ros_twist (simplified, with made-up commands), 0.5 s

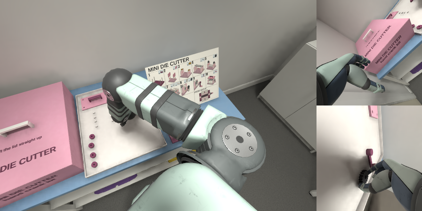R 501 -308 16, -19 -48 -86, 92 -38 0, 20, tips 13 17 105, 12 61 105, 5 36 62, -9 34 55. L 391 410 246, 3 -2 -100, -94 35 -4, 73, tips 13 3 105, 17 -82 106, 4 -82 105, -11 -82 102. Base. Head -45 56. Camera 105 -48 740, 39 -40 -83, -71 -71 0

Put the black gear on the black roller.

right_twist: {linear: {x: 0.000, y: 0.000, z: 0.000}, angular: {x: 0.00, y: 0.00, z: 0.00}}
right_gripper: {position: 0.002}
right_thumb: {thumb_x: 0.002, thumb_y: 0.023, thumb_z: -0.006}
right_index: {index_x: 0.003, index_y: -0.024, index_z: -0.005}
right_middle: {middle_x: 0.000, middle_y: 0.000, middle_z: -0.009}
right_ring: {ring_x: 0.000, ring_y: 0.000, ring_z: -0.006}
left_twist: {linear: {x: 0.000, y: 0.000, z: 0.000}, angular: {x: 0.00, y: 0.00, z: 0.00}}
left_gripper: {position: 0.073}
left_thumb: {thumb_x: 0.000, thumb_y: 0.000, thumb_z: 0.000}
left_index: {index_x: 0.000, index_y: 0.000, index_z: 0.000}
left_middle: {middle_x: 0.000, middle_y: 0.000, middle_z: 0.000}
left_ring: {ring_x: 0.000, ring_y: 0.000, ring_z: 0.000}
cmd_vel: {linear: {x: 0.000, y: 0.000}, angular: {z: 0.000}}
head: {pan: 0.00, tilt: 0.00}
